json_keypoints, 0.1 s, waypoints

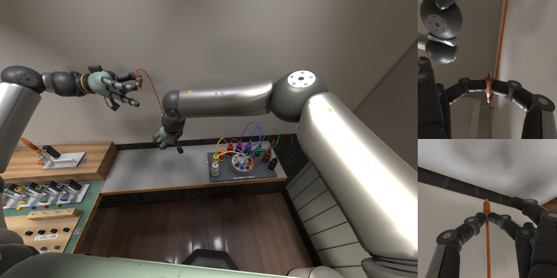R 581 226 1026, 42 32 -85, -64 77 -2, 1, tips 0 -11 146, 23 41 147, 0 8 146, -23 66 147. L 563 264 1305, 15 -99 0, 99 15 1, 4, tips 0 14 128, 23 -88 141, 0 -8 129, -23 -78 145. Base. Camera 136 10 1512, 69 6 -72, 8 -100 0
{"right": {"points": [530.6, 187.7, 1128.3, 587.4, 218.0, 1026.5, 574.0, 234.4, 1026.0], "thumb": [0.0, -10.7, 145.7], "index": [23.0, 41.3, 146.6], "middle": [0.0, 8.1, 146.2], "ring": [-23.0, 65.8, 146.5]}, "left": {"points": [545.4, 382.9, 1305.2, 574.9, 266.0, 1304.9, 551.1, 262.4, 1304.8], "thumb": [0.0, 13.6, 127.8], "index": [23.0, -87.6, 141.0], "middle": [0.0, -8.1, 129.5], "ring": [-23.0, -77.7, 144.8]}, "base": [0.0, 0.0, 0.000]}

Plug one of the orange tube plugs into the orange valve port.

{"right": {"points": [531.5, 189.1, 1128.7, 587.2, 218.9, 1026.2, 574.5, 234.4, 1025.8], "thumb": [0.0, -0.9, 141.7], "index": [23.0, 41.2, 146.5], "middle": [0.0, -7.5, 138.5], "ring": [-23.0, 65.3, 146.5]}, "left": {"points": [545.0, 382.8, 1306.8, 572.9, 265.6, 1305.0, 553.1, 262.6, 1304.8], "thumb": [0.0, -1.9, 118.2], "index": [23.0, -89.1, 140.3], "middle": [0.0, 17.8, 107.5], "ring": [-23.0, -78.5, 144.8]}, "base": [-0.4, 0.7, 0.000]}
